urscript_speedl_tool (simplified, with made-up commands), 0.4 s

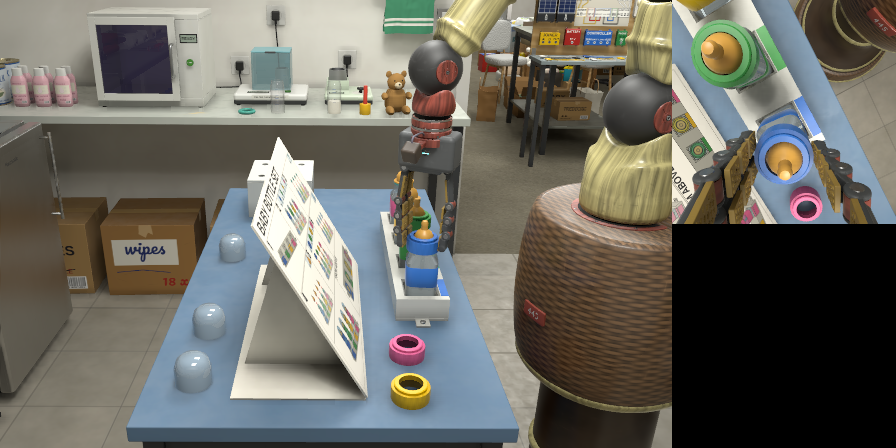R 151 437 998, 0 100 0, 90 0 -44, 54. Base. Camera 578, 0 39 92, 100 -1 0

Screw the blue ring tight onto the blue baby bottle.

speedl(in_tool([0.000, 0.001, 0.002, 0.00, 0.00, 0.74]), a=5)
rq_move(126)
set_base([0.000, 0.000, 0.000])
